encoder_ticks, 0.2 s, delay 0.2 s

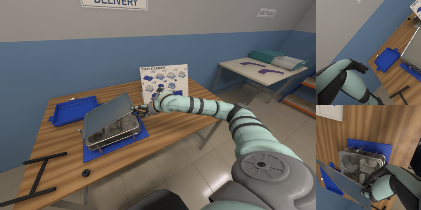R joints 47 63 -44 121 77 -55 -151, 511 -113 228, 64 77 -5, -2 -5 -100, 0, tips 13 32 104, 18 43 104, 4 45 104. L joints 0 142 21 101 142 -64 46, 467 312 469, 0 0 -100, -100 0 0, 81, tips 13 10 103, 18 -89 104, 3 -90 105. Torso joints 260. Base. Head -27 37. Camera 126 -39 613, 64 -36 -68, -45 -89 5
2587,2765,1549,3428,2919,1420,331,0,13,32,104,18,43,104,4,45,104,2045,3659,2283,3196,3668,1325,2569,81,13,10,103,18,-89,104,3,-90,105,260,0,0,2048,1741,2470

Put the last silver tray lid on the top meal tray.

2586,2756,1546,3427,2929,1422,351,0,19,66,83,16,28,97,4,38,101,2045,3658,2283,3196,3668,1324,2569,81,13,10,103,18,-89,104,3,-90,105,260,0,0,2048,1741,2470
